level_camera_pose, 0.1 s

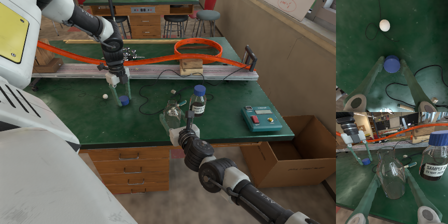R 15 532 527, -31 25 92, 95 0 33, 66. L -219 567 677, 0 100 0, 60 0 80, 45. Camera 586, 0 69 72, 100 0 0
R504633382469525592595500533066 L445642419500600500560500580045

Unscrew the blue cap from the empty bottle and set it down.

R504633382469525592595500533057 L445642419500600500560500580064
